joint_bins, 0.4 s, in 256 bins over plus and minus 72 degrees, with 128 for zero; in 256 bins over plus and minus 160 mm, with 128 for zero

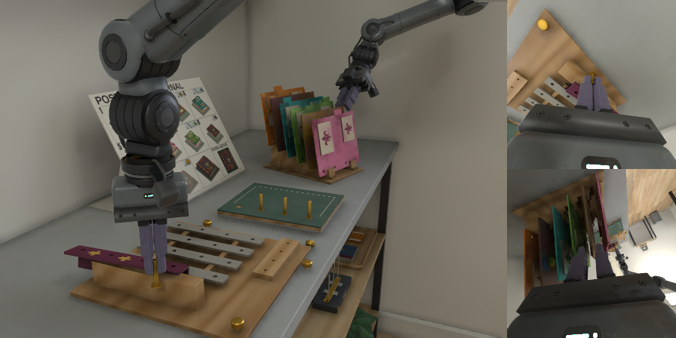R joints 12 71 -34 91 -56 31 31, 396 -349 1000, 12 77 -63, -93 32 21, 19. L joints 67 63 -101 70 -57 0 47, 449 530 909, 1 1 -100, 78 62 1, 6. Torso joints 663. Base. Camera 87 997 1220, 39 -87 -29, -91 -41 -1

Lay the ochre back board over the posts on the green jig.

129 124 127 128 129 124 128 52 140 130 134 156 108 119 158 0 126 128 128 128
